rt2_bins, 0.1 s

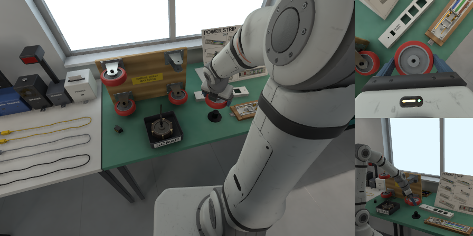R 500 -53 130, 35 -24 -91, -57 -82 0, 99. Camera 0 146 633, 62 -3 -78, -5 -100 0

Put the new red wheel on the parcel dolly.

0 127 144 140 128 128 149 49
